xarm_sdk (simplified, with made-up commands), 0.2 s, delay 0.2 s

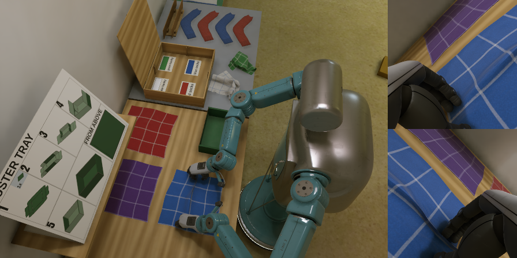R 469 134 16, 1 0 -100, 100 7 1, 23, tips 15 23 125, 21 59 126, 4 63 125. L 454 349 16, 2 0 -100, -100 -6 -2, 29, tips 15 -22 124, 21 -65 125, 4 -66 125. Base. Camera 358 618 1256, 13 -50 -85, -97 -25 0
right.set_servo_cartesian([468.8, 134.3, 15.7, 179.4, 0.1, 93.8])
right.set_gripper_position(204)
right.move_thumb(14.6, 23.0, 124.6)
right.move_index(20.7, 59.0, 125.9)
right.move_middle(4.5, 63.0, 125.3)
left.set_servo_cartesian([454.5, 348.5, 15.5, -178.8, -0.3, -86.6])
left.set_gripper_position(255)
left.move_thumb(14.8, -21.8, 124.3)
left.move_index(21.0, -65.0, 125.2)
left.move_middle(4.1, -66.2, 124.8)
base.move(0.0, 0.0, 0.0)

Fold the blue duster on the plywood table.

right.set_servo_cartesian([469.5, 133.5, 12.3, 179.3, 0.2, 93.7])
right.set_gripper_position(59)
right.move_thumb(14.7, 31.6, 124.7)
right.move_index(20.8, 48.2, 124.7)
right.move_middle(4.5, 55.0, 125.3)
left.set_servo_cartesian([454.8, 349.4, 13.2, -178.7, -0.2, -86.5])
left.set_gripper_position(148)
left.move_thumb(14.7, -28.4, 124.3)
left.move_index(21.0, -58.2, 125.2)
left.move_middle(4.1, -59.7, 124.9)
base.move(-0.1, 0.0, 0.0)
